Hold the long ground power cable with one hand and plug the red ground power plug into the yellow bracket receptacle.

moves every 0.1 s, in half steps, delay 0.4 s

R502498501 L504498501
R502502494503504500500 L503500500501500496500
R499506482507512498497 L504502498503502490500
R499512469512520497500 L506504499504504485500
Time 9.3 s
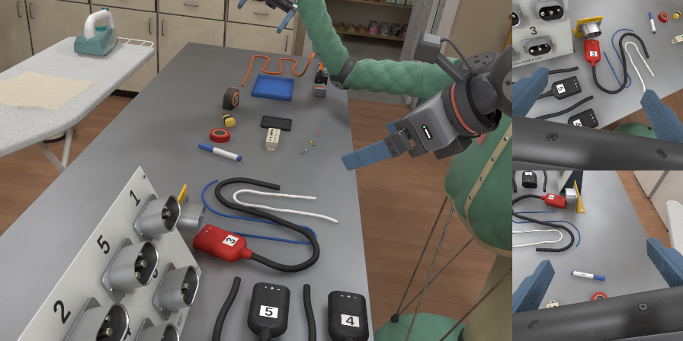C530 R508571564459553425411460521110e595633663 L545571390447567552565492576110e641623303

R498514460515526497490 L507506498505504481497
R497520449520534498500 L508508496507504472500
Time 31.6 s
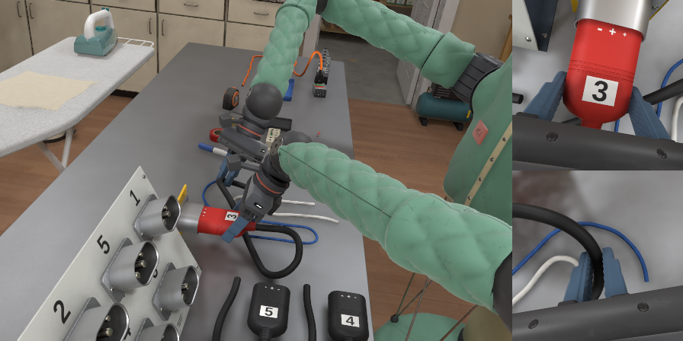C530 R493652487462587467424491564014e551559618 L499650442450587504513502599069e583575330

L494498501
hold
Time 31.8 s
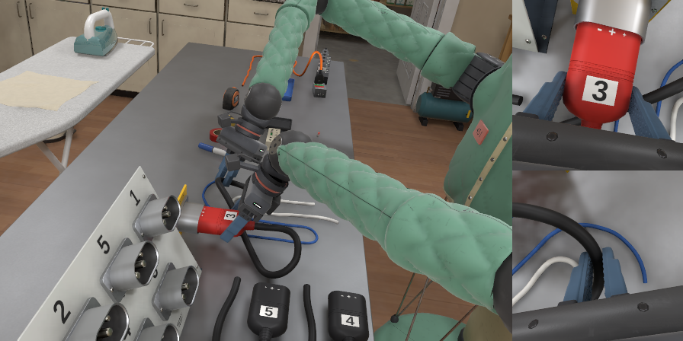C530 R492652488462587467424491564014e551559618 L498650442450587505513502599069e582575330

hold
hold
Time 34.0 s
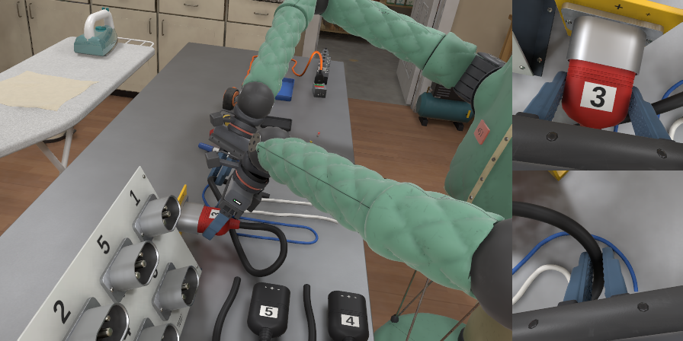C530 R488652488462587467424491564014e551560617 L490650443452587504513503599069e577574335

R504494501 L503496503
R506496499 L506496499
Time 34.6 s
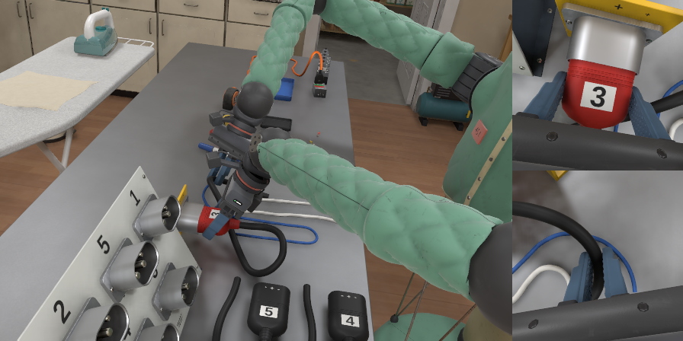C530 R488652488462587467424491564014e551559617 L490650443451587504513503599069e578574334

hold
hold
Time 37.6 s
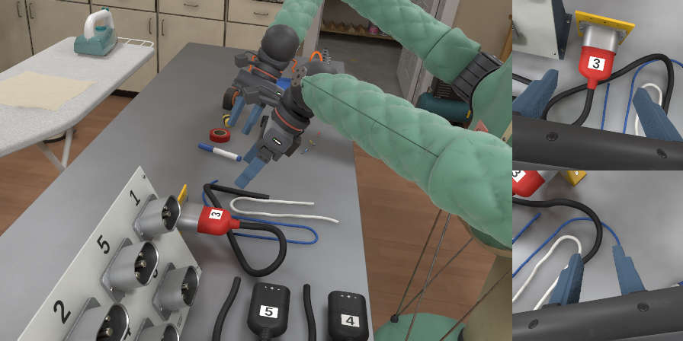C530 R499621498462587467424491564036e566544631 L504616442449586504514503599089e590560328

hold
hold
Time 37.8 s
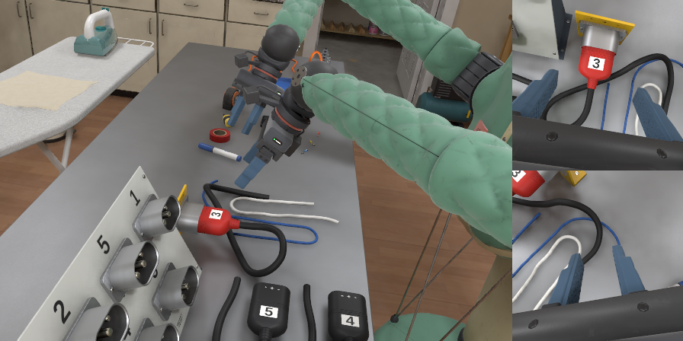C530 R499621498462587468424491564036e566544631 L504616442449586504514503599089e590560328

hold
hold
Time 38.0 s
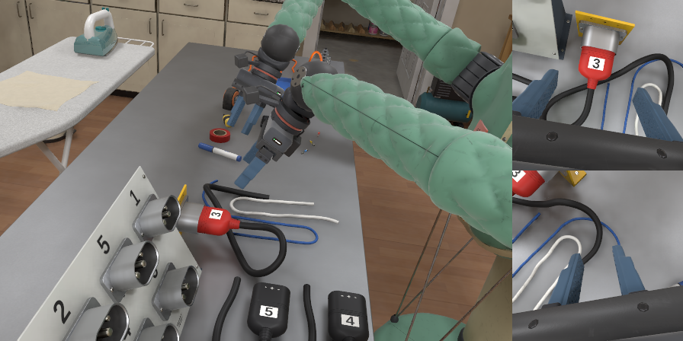C530 R499621498462587468424491564036e566544630 L504616442449586504514503599089e590560328

hold
hold
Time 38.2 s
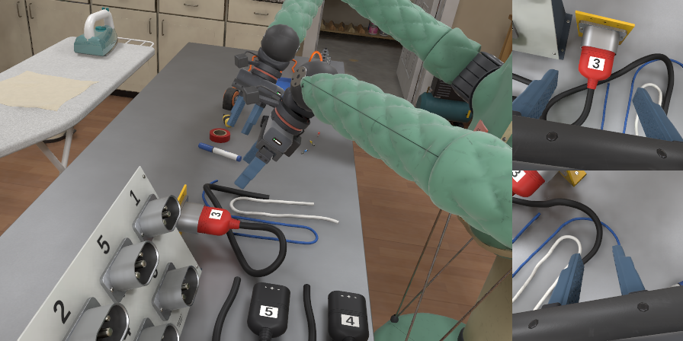C530 R499621498462587468424491564036e566544630 L504616442449586504514503599089e590560328

done
